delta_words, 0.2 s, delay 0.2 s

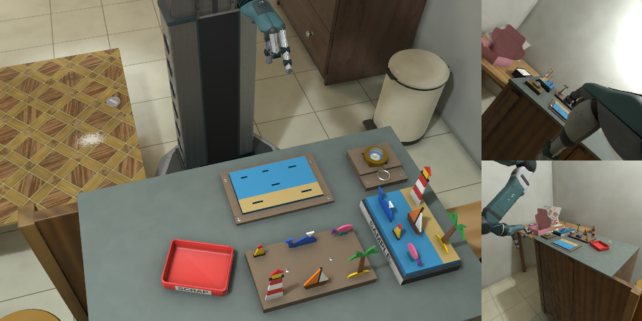R 83 694 856, 20 88 -42, 29 -47 -84, 72, tips 15 -12 123, 16 105 124, 6 44 74. Base. Camera 1717, 0 77 64, 100 0 0

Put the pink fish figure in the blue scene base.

R right 10 up 9 near 37 tipaway 1 cw 1 tipleft 1 close 20t500515502i500485502m500500500 B500500500
